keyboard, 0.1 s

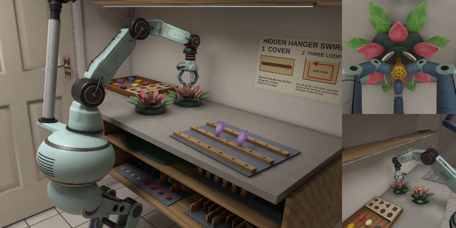R 110 394 1689, -1 100 3, -20 -3 98, 33, tips 0 -25 132, 22 11 132, -21 11 132. Base. Camera 499, 1 32 95, 100 -2 0

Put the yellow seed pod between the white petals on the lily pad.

> r6 index 0 1 0
